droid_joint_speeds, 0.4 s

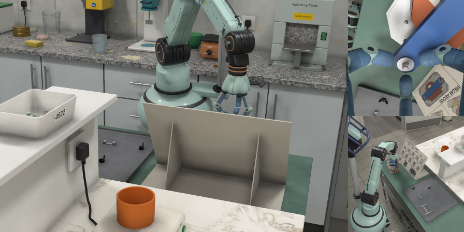R joints -42 26 90 -6 59 48, 388 350 153, -1 0 -100, 100 -5 -1, 34, tips 0 -24 132, 22 13 133, -21 12 133. Torso joints 271. Base. Camera 1974 621 741, -90 -27 -35, -30 95 3

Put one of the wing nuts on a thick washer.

[0.10, -0.22, 0.01, 0.02, 0.19, -0.04, 0.77, 0.000, 0.000, 0.000, -0.005, -0.005, -0.003, 0.000, 0.000, 0.000, 0.000, 0.000, 0.000, 0.000]
